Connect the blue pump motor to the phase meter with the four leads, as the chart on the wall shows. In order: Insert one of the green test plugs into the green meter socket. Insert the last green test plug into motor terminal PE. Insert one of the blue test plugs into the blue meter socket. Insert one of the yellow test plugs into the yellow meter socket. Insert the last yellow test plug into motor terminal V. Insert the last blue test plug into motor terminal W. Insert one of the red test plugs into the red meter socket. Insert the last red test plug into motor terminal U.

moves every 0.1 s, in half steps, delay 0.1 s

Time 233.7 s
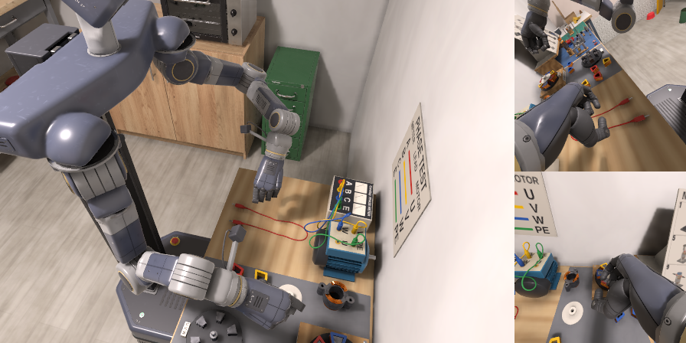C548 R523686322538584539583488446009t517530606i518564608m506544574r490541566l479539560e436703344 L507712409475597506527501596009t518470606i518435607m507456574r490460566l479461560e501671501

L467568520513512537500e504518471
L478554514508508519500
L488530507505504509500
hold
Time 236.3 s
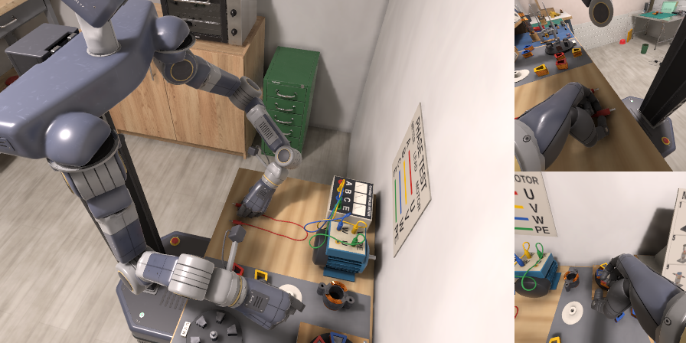C548 R523686322538584539583488446009t517530606i518564608m506544574r490541566l479539560e436702344 L495735415453587517535500594002t518467606i519443607m507456574r490460566l479461559e497679497

Lt502479488i504518488m500500497l501499497
L498498501m500500497r500500497l501499497
L498494501i504518488m500500497
L498484501t502482489i504517489m500500497r500500497l500500498
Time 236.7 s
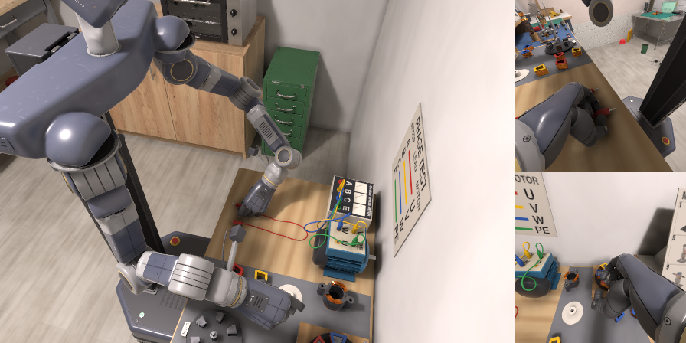C548 R523686322538584539583488446009t517530606i518564608m506544574r490541566l479539560e436703344 L495734415453587517535500594000t518465606i519443607m507456570r490460562l479460556e497679497

L498472501t501487493i503514492m500500497r500500497l500500498e509488508
L498466501t500491496i502510495m500500497l500500498e511484509
L498464501t500492496i502509495m500500497r500499497l500499498e508486509
L498472501m500500497l500499498
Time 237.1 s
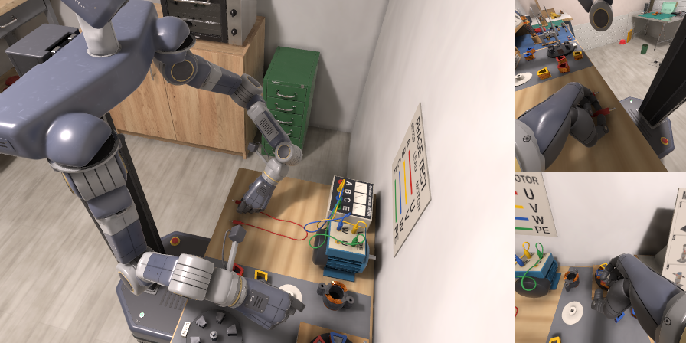C548 R523686322538584539583488446009t517530606i518564608m506544574r490541566l479539560e436703344 L495729415453587517535500594000t518465606i519443608m507456566r491460559l479460553e498677499

L498486501m500500497r499499498
hold
hold
Lt501491495m500499499r500499499l500499499
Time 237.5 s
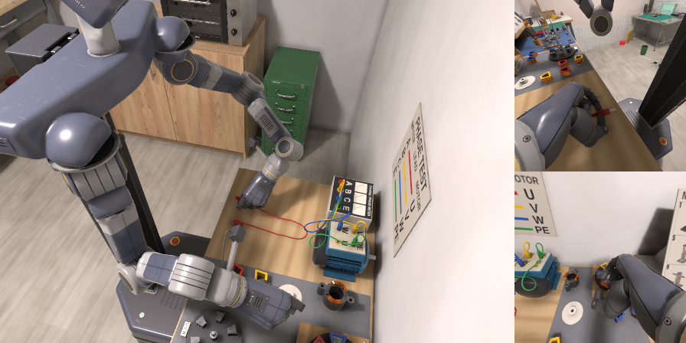C548 R523686322538584539583488446009t517530606i518564608m506544574r490541566l479539560e436703344 L495726415453587517535500594000t518465606i519443608m507456563r490459557l478459552e499676499

L500488500497500497500
L506466500496502493500
L521442500493506482500
L544422499486512468500e524458513
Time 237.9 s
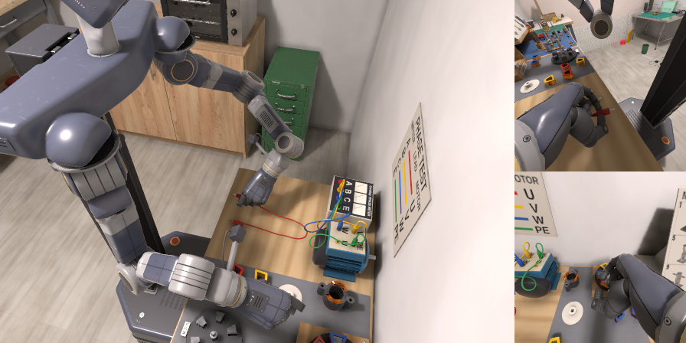C548 R523686322538584539583488446009t517530606i518564608m506544574r490541566l479539560e436703344 L498719415460590515537501593001t518465606i519443608m507455562r490458556l478458551e500673500

L561418501480516457500e523454518
L571426503474518451500e514460520
L576436504472518451500i501509495r500499500e502474521
L578442505469518451500t501489494i501511494e494486521
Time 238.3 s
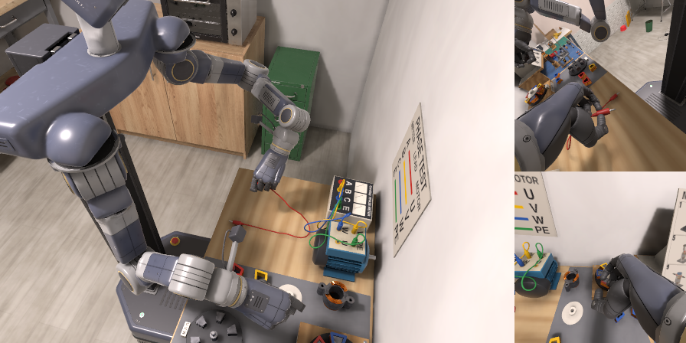C548 R523686322538584539583488446009t517530606i518564608m506544574r490541566l479539560e436703344 L515703414495600500549502587001t518465606i519443608m507455562r490458556l478458551e503665505

L580450508467520452500t501490494i501510494r500499499e486498520
L584458510466518453500t502491495i502509495e480508517
L588466512463518456500t501491495e476518512
L591472515461518457500e479526502
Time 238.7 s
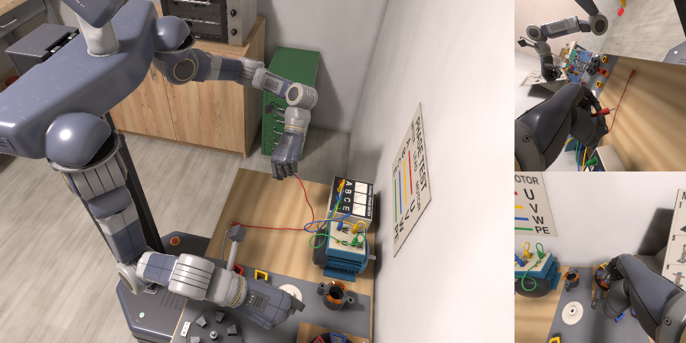C548 R523686322538584539583488446009t517530606i518564608m506544574r490541566l479539560e436703344 L535693415527592472562505578001t518465606i519443607m507455562r490457555l478458551e499666509

L596478518461516457500e481532496
L602486521460516458500e486534486
L604494527458516460500t501490495e495530475
L605502532458516462500t501491495
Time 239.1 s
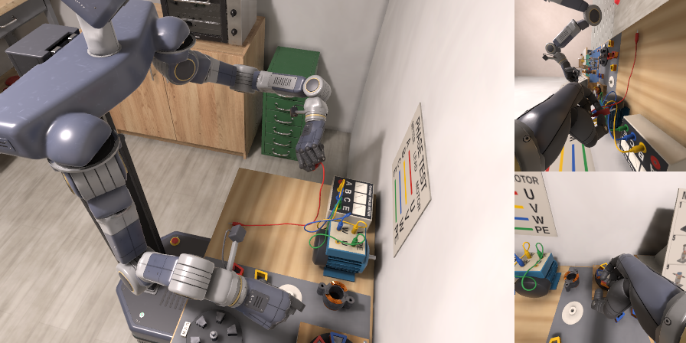C548 R523686322538584539583488446009t517530606i518564608m506544574r490541566l479539560e436703344 L558689419547567442573507568001t518465606i519443608m507455562r490457555l478458551e496673506

L596522537463514468500t501489494i501511494
L580548539471512475500t501487493i502513493
L554560530481506484500i503512493
L527558511t501490495i502509495
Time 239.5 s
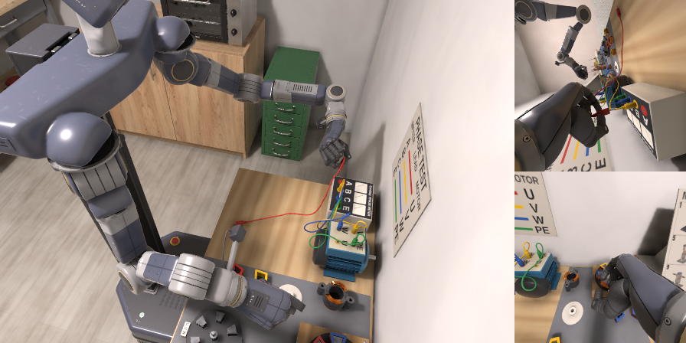C548 R523686322537584539583488446009t517530606i518564608m506544574r490541566l479539560e436703344 L576697425551543425580509559001t518465606i519444608m507455562r490457555l478458551e500676497

L508542501500500497500t501488493i502511493
L500518500t501491495i502508495
hold
hold
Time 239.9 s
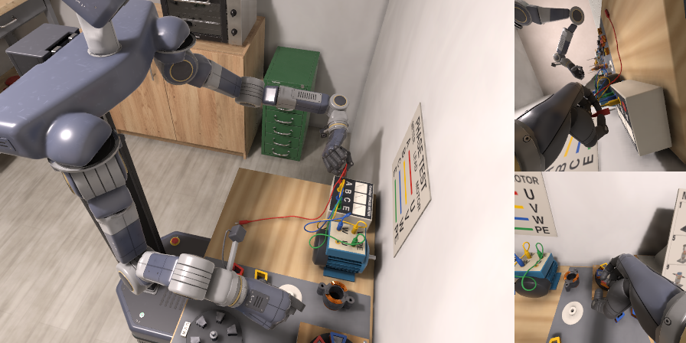C548 R523686322538584539583488446009t517530606i518564608m506544574r490541566l479539560e436703344 L578702425551542425580508559001t518465606i519443608m507455562r490457555l478458551e501676495

hold
hold
hold
hold
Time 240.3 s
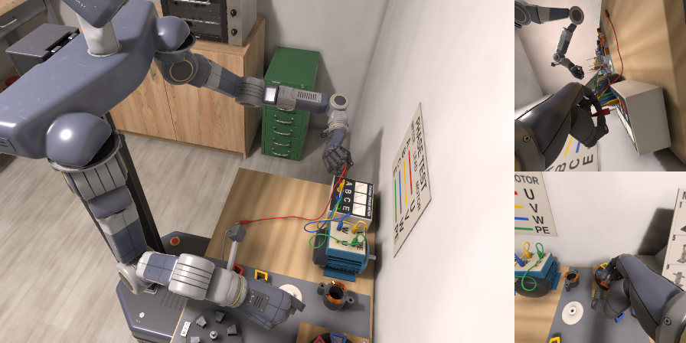C548 R523686322538584539583488446009t517530606i518564608m506544574r490541566l479539560e436703344 L578702425551542425580508559001t518465606i519443608m507455562r490457555l478458551e501676495

hold
L497510497
L497520497e505498496
L497518497
L497512500
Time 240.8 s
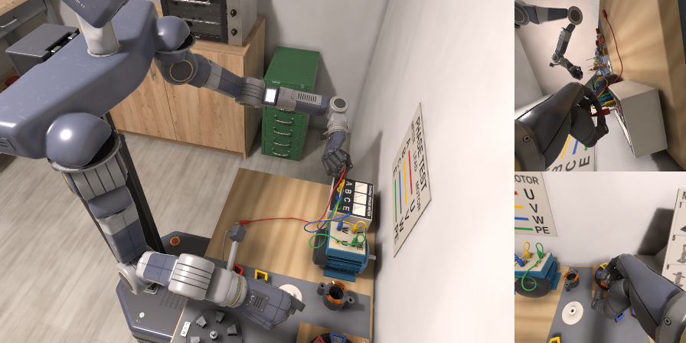C548 R523686322538584539583488446009t517530606i518564608m506544574r490541566l479539560e436703344 L578706425551542425580508559001t518465606i519443608m507455562r490457555l478458551e501676495

L497508500
L498504501
L497502500
L497502500
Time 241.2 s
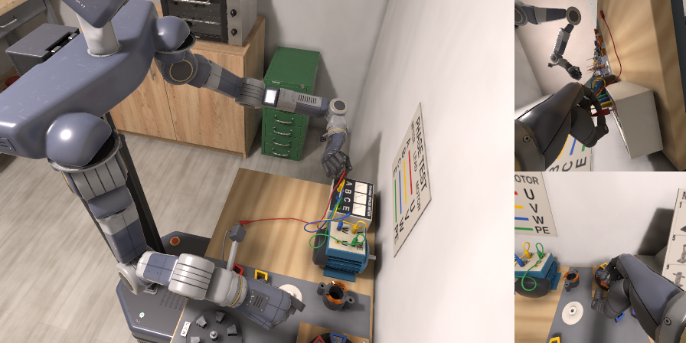C548 R523686322538584539583488446009t517530606i518564608m506544574r490541566l479539560e436703344 L578707425551542425580508559001t518465606i519443608m507455562r490457555l478458551e501677494

hold
L498500501
hold
hold
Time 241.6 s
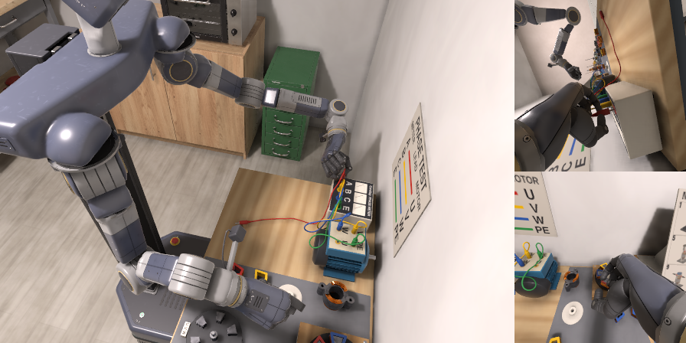C548 R523686322538584539583488446009t517530606i518564608m506544574r490541566l479539560e436703344 L578707425551542425580508559001t518465606i519443608m507455562r490457555l478458551e501677494

L498502501t502489495i501510495
L498504501t502488494i501511494
L498506501t502487493i502512493
L498510501t503484491i503514491
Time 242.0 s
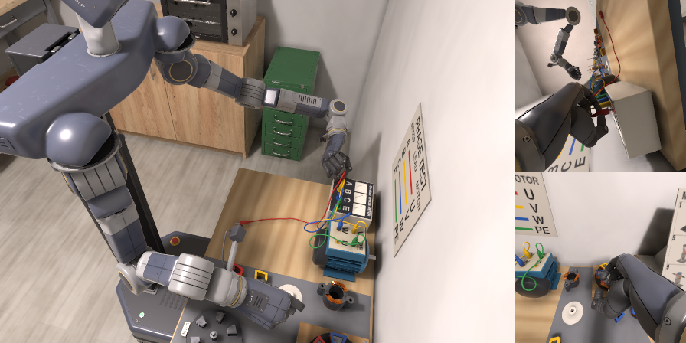C548 R523686322538584539583488446009t517530606i518564608m506544574r490541566l479539560e436703344 L578708425551542425580508559001t518465606i518443608m507455562r490457555l478458551e501677494

L498512501t503482489i504517489
L498514501t503480487i504519487
L498516501t504478485i505521485
L500520503t505476483i506523482
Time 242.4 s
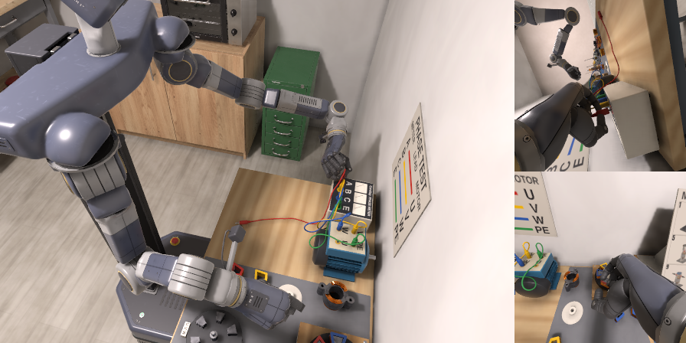C548 R523686322538584539583488446009t517530606i518564608m506544574r490541566l479539560e436703344 L578709425552541425580508559000t517464605i518443608m507455562r490457555l478458551e502677493

L500522503t505476483
L501524504
L501526504e501508486
L500522506e499514480
